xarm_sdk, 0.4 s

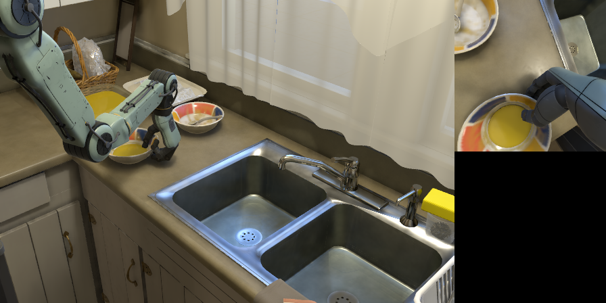R 537 247 952, -35 57 -74, 38 -64 -67, 24, tips 19 33 148, 31 74 150, 8 77 150, -13 48 80. Camera -249 -966 1803, 58 63 -52, 74 -68 1
arm.set_servo_cartesian([536.9, 246.6, 951.7, -138.0, 0.2, 30.8])
arm.set_gripper_position(174)
arm.move_thumb(19.3, 32.9, 148.4)
arm.move_index(31.1, 74.1, 150.1)
arm.move_middle(8.3, 77.1, 149.5)
arm.move_ring(-13.3, 48.1, 79.6)

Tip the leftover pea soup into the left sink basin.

arm.set_servo_cartesian([536.9, 246.7, 951.6, -138.0, 0.1, 30.8])
arm.set_gripper_position(80)
arm.move_thumb(19.5, 39.0, 148.5)
arm.move_index(31.2, 64.4, 150.2)
arm.move_middle(8.3, 70.7, 149.5)
arm.move_ring(-13.3, 48.1, 79.8)
